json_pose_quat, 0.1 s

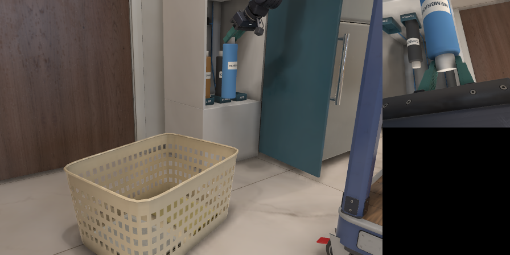R 864 46 598, 76 -2 -65, 3 100 0, 35. Camera 60 1016 567, 70 -66 -26, -68 -73 1
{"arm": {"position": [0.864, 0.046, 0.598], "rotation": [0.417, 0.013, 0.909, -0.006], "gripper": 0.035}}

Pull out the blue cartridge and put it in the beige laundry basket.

{"arm": {"position": [0.855, 0.111, 0.589], "rotation": [0.417, -0.034, 0.908, 0.015], "gripper": 0.020}}
